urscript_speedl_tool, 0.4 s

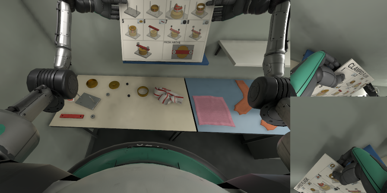R 278 148 593, -97 8 21, 23 45 86, 4, tips 17 33 124, 21 52 125, 4 52 124, -13 50 122, -27 52 109. L -90 145 607, 100 0 -3, -3 -46 -89, 3, tips 18 -35 124, 22 -54 125, 3 -53 124, -12 -52 120, -27 -51 109. Base. Head 2 55. Camera 1498, 0 82 57, 100 0 0

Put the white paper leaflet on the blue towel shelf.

speedl(in_tool([0.000, 0.000, 0.000, 0.00, 0.00, 0.00]), a=5) # right
rq_move(138) # right
set_thumb([-0.004, -0.062, -0.002]) # right
set_index([0.000, 0.057, 0.000]) # right
set_middle([0.000, 0.055, 0.003]) # right
set_ring([0.001, 0.063, -0.001]) # right
set_little([0.000, 0.061, 0.000]) # right
speedl(in_tool([0.000, 0.000, 0.000, 0.00, 0.00, 0.00]), a=5) # left
rq_move(140) # left
set_thumb([-0.006, 0.062, -0.001]) # left
set_index([0.000, -0.052, 0.003]) # left
set_middle([0.000, -0.053, 0.003]) # left
set_ring([-0.001, -0.049, 0.002]) # left
set_little([-0.001, -0.062, 0.003]) # left
set_base([0.000, 0.000, 0.000])
set_head([0.00, 0.00])
